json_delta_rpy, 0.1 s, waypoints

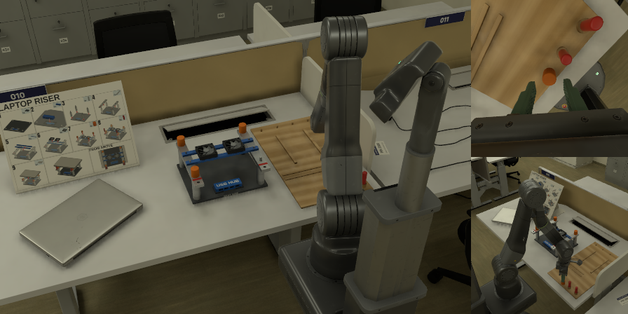R 348 -151 71, 0 0 -100, -74 -67 0, 43. Base. Camera -843 581 1213, 75 -25 -61, -33 -94 -2

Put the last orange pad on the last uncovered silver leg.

{"arm": {"position": {"x": 1.2, "y": 0.0, "z": -39.8}, "rotation": {"roll": 0.0, "pitch": 0.1, "yaw": 0.0}}, "base": {"forward": 0.1, "left": 0.0, "turn_left": 0.0}}
